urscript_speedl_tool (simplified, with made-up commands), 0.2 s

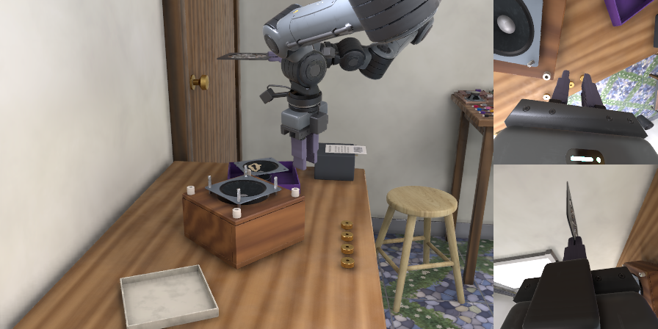R 65 163 1340, -100 0 -6, 0 100 0, 1. L 119 342 1012, 6 98 18, 71 -17 69, 26. Base. Camera 508, -1 33 94, 100 2 0

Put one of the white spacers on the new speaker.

right: speedl(in_tool([0.000, 0.000, 0.000, 0.00, 0.00, 0.00]), a=5)
right: rq_move(254)
left: speedl(in_tool([-0.060, -0.169, -0.055, 0.52, -0.32, 0.32]), a=5)
left: rq_move(185)
set_base([0.000, 0.000, 0.00])
